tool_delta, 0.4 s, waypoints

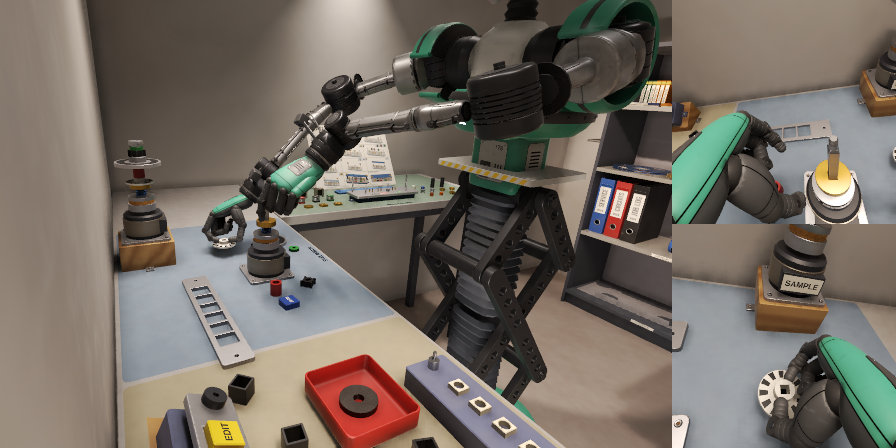R -269 383 961, 2 93 -36, -100 0 -4, 10, tips 18 29 106, 18 64 108, 6 44 68, -10 40 60, -21 40 55. L -117 247 813, -29 93 24, 66 0 75, 34, tips 15 -13 124, 15 -81 126, 6 -43 74, -10 -41 63, -22 -40 57. Base. Camera 408, 2 31 95, 100 -5 0

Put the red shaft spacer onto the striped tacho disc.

R536500406500501500490t500503499i501494498m500501497r499502497l500501498 L422468519500500500500t500500500i500500500m500499500r500500503l501500502 B500500500
